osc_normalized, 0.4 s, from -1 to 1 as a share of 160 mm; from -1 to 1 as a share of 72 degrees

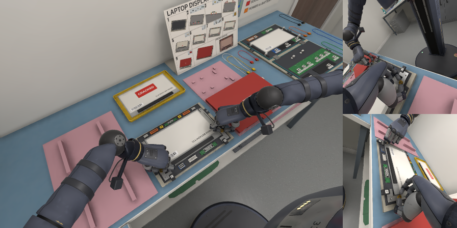R 412 -155 4, 4 4 -100, 63 78 5, 5, tips 17 32 105, 18 60 108, 7 45 63, -10 42 56, -22 42 51. L 422 122 5, -3 -4 -100, 58 81 -6, 5, tips 18 -32 107, 18 -59 108, 7 -45 63, -10 -43 56, -22 -42 51. Base. Camera 216 185 634, 50 -30 -82, -57 -82 -5

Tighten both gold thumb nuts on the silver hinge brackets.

[0.001, 0.008, 0.000, 0.003, -0.001, 0.419, 0.90, 0.000, 0.003, 0.006, 0.000, 0.000, 0.000, 0.000, -0.009, 0.053, 0.002, -0.012, 0.035, 0.003, -0.015, 0.042, 0.005, 0.008, -0.002, 0.001, -0.006, 0.423, 0.90, 0.000, -0.009, 0.003, -0.006, -0.010, -0.001, 0.000, 0.012, 0.057, 0.002, 0.018, 0.047, 0.002, 0.015, 0.039, 0.000, 0.000, 0.000]
